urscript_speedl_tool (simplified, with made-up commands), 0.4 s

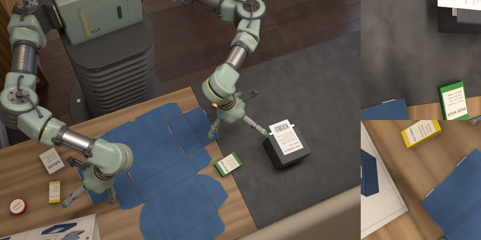R -217 1093 224, -43 89 -17, 66 44 62, 142, tips 0 -82 146, 71 41 147, -71 41 146. L 268 1079 452, 44 89 -10, 71 -41 -57, 142, tips 0 109 127, 95 -55 129, -95 -55 129. Base. Camera 2024, 6 92 39, 100 -6 0

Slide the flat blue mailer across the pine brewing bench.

right: speedl(in_tool([-0.010, 0.022, 0.049, 0.01, -0.01, -0.01]), a=5)
right: rq_move(0)
right: set_thumb([0.000, 0.000, 0.000])
right: set_index([0.000, 0.000, 0.000])
right: set_middle([0.000, 0.000, 0.000])
left: speedl(in_tool([-0.012, -0.033, 0.091, 0.01, 0.04, -0.13]), a=5)
left: rq_move(0)
left: set_thumb([0.000, 0.000, 0.000])
left: set_index([0.000, 0.000, 0.000])
left: set_middle([0.000, 0.000, 0.000])
set_base([0.000, 0.000, 0.000])
